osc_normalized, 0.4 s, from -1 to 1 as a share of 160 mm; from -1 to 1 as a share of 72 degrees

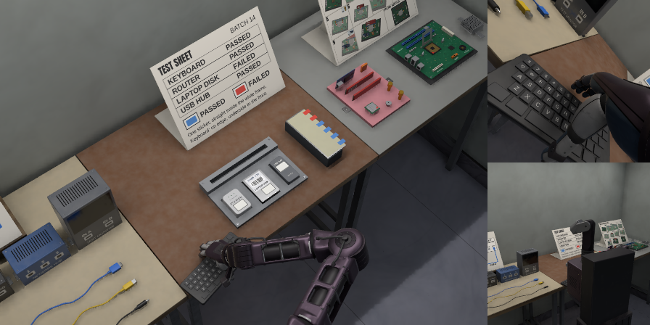R 457 -192 817, 2 1 -100, 94 34 2, 81, tips 13 -16 100, 17 95 101, 4 96 102, -11 96 99, -24 94 82. Base. Camera -257 106 2430, 50 -28 -82, -51 -86 -2

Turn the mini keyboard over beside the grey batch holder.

[-0.002, -0.001, 0.071, 0.000, 0.000, 0.000, -1.00, 0.000, 0.000, 0.000, 0.000, 0.000, 0.000, 0.000, 0.000, 0.000, 0.000, 0.000, 0.000, 0.000, 0.000, 0.000, 0.000, 0.000, 0.000]
